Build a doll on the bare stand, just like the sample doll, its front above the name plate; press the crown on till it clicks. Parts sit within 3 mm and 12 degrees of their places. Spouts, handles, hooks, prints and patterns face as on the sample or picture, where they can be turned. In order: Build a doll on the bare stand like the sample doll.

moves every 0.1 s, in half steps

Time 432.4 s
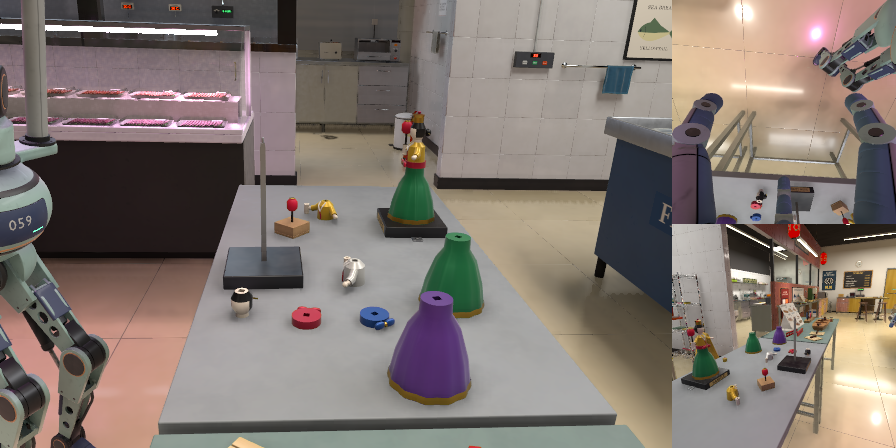C520 R338562475500600500538500592142t500418647i571541647m429541647e319456548

hold
B503500500
B509501500
B519503500
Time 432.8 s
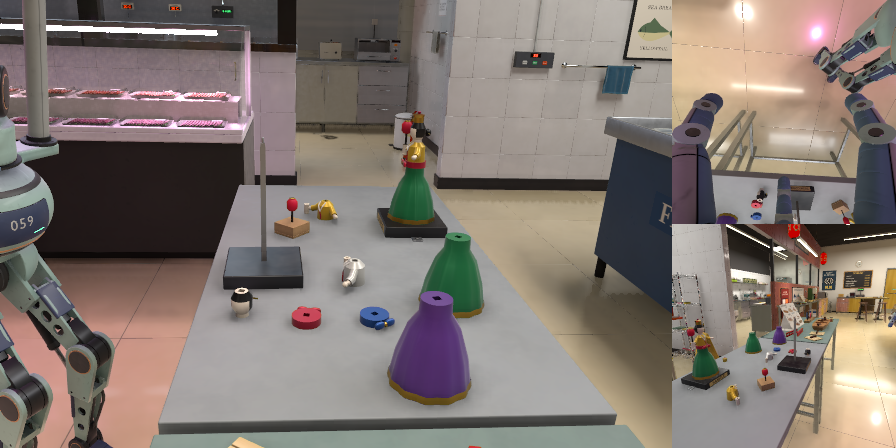C520 R340562474500600500538500592142t500418647i571541647m429541647e321456547

B528505500
B537506500
B545506500
B551507500
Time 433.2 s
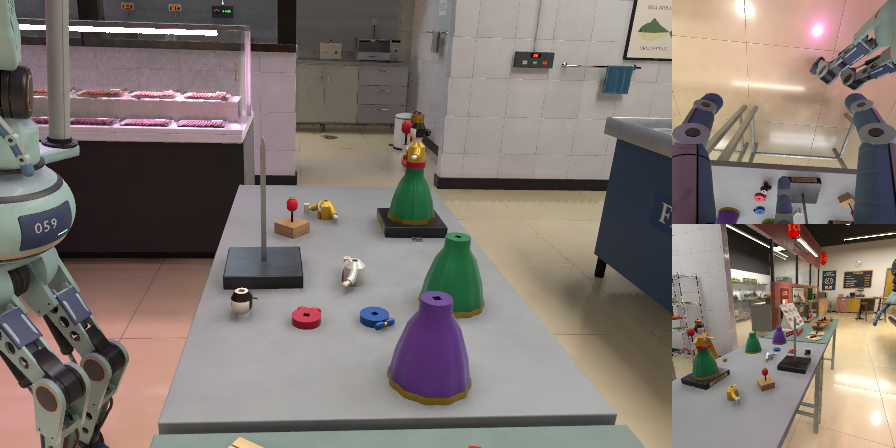C520 R357562470500600500538500592142t500418647i571541647m429541647e336456544

B557508500
B563509501
B566510501
B568510500
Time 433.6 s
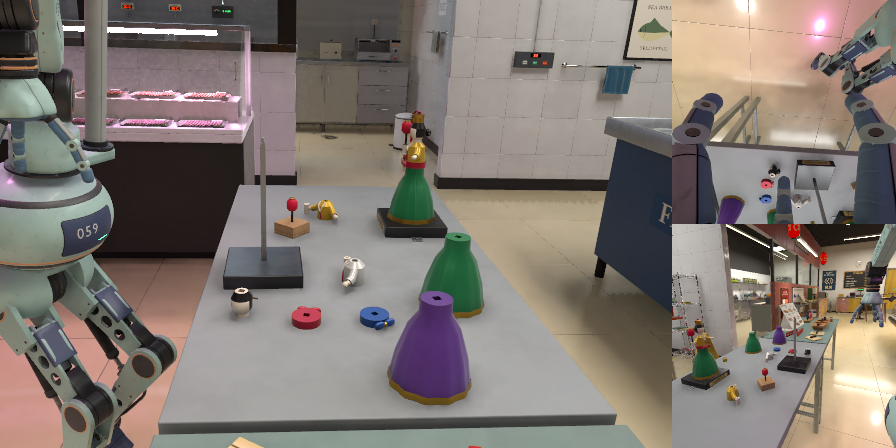C520 R385562463500600500538500592142t500418647i571541647m429541647e362456537

B566510500
B565510500
B563510500
B562509500
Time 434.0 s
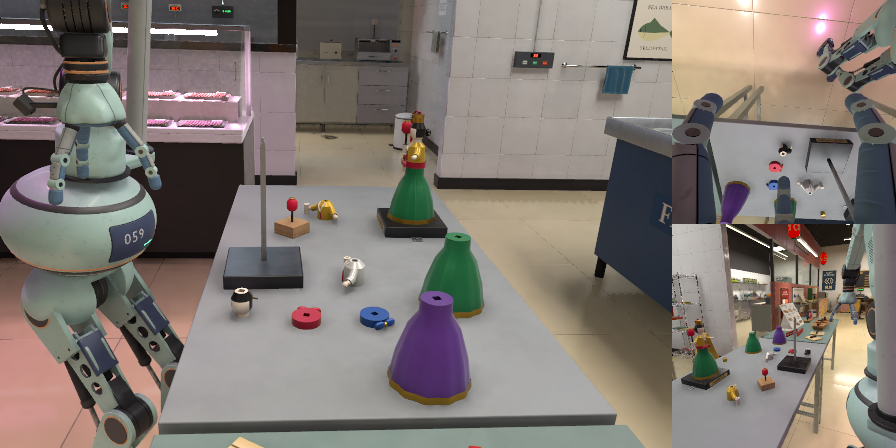C520 R410562457500600500538500592142t500418647i571541647m429541647e391456530

B557508501
B550507501
B544506500
B535505500
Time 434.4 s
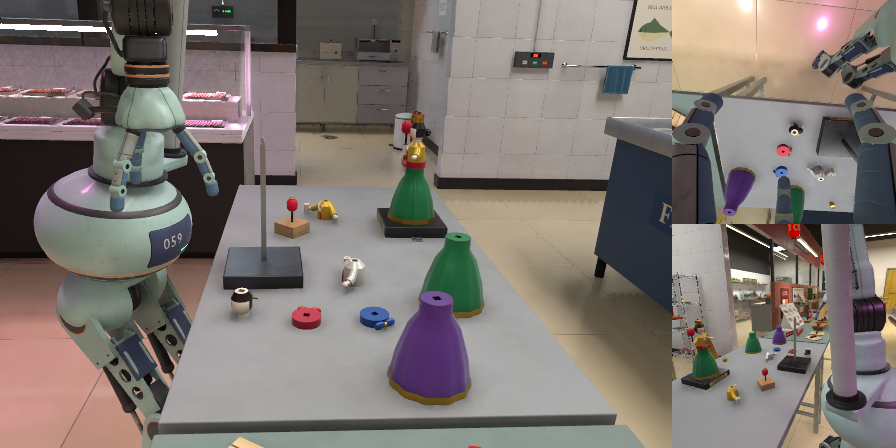C520 R435563451500600500538500593142t500418647i571541647m429541647e413456524

B526504500
B517503500
B508501500
hold
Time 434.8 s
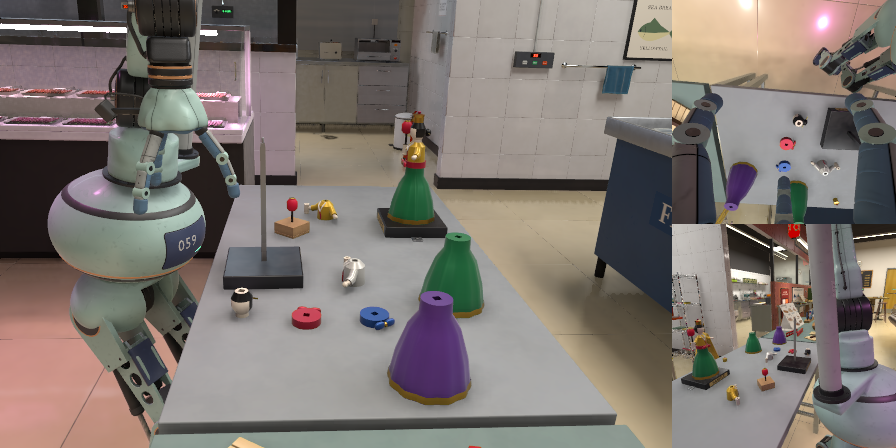C520 R441562449500600500538500593142t500418647i571541647m429541647e421456522

hold
hold
hold
R504492500t500502500i498499500m502499500
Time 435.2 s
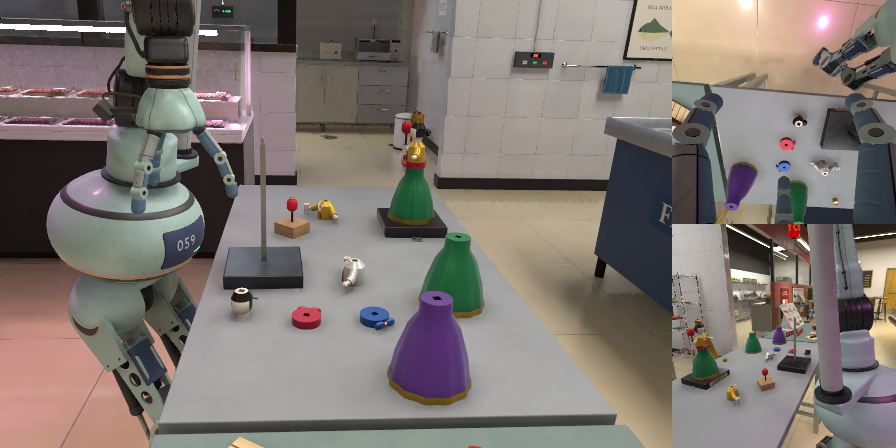C520 R441562449500600500538500593142t500418647i571541647m429541647e421456522

R512482501502502499500t500512500i490494500m510494500
R535478508504504498500i490494500m510494500
R560482514504504498500t500510499i491495499m509495499
R581494518505504497500t500507499i497498499m503498499
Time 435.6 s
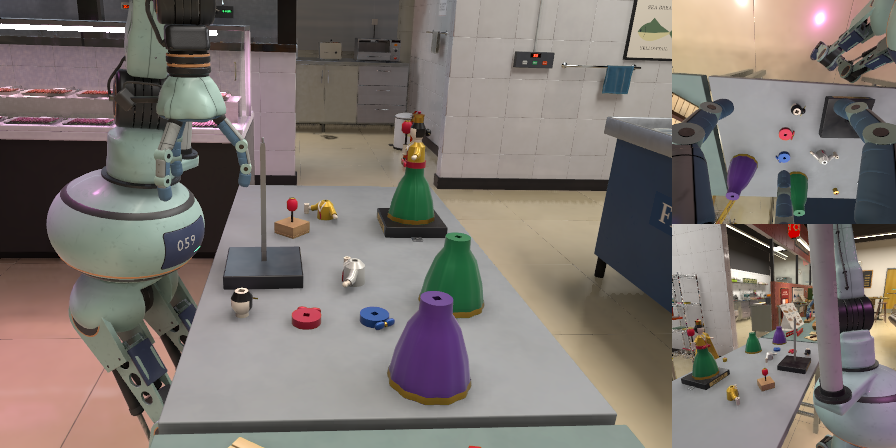C520 R450558452501600502540498592121t500431647i559534647m441534647e422456523

R596504522507506497500t500505500i496498500m504498500
R601512523507508497500t500498501i495497501m505497501
R601514523506506495500t500509502i478488501m522488501
R599516522506506495500t500502500i499499500m501499500
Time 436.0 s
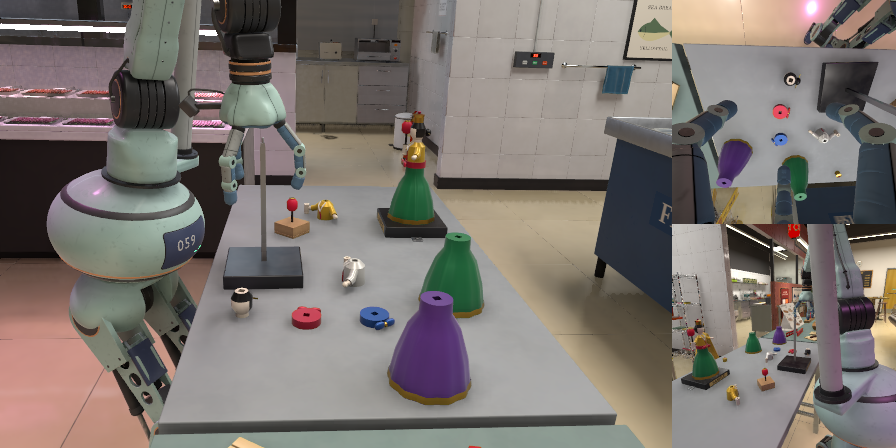C520 R472561457503600507544492589100t500437648i548528648m452528648e429459520

R601516523506508495500t500511500i488493500m512493500
R601514523506508495500t500497499i510505499m490505499
R601514523506506495500i507504499m493504499
R600516524506506495500
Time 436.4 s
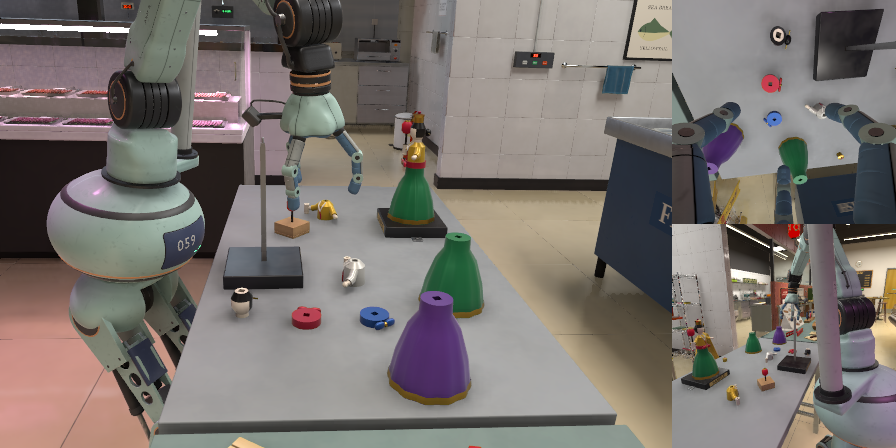C520 R492563461506599511548488587105t500438647i552530647m448530647e439465516

R601516523506506495500
R599514522506506495500
R599514522506508495500
R599514522506508495500
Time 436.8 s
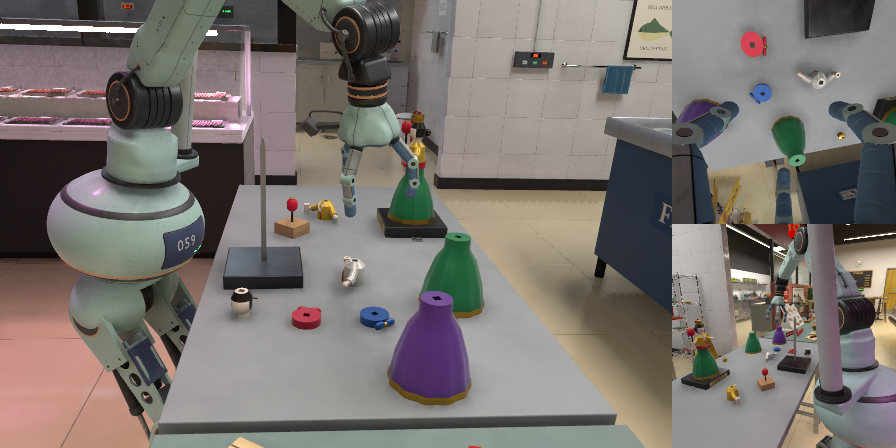C520 R517567468509598516553482583112t500436647i555532647m445532647e450473512

R599516522506506495500
R601516523506506493500
R599516522506506493500
R599518522506508493500
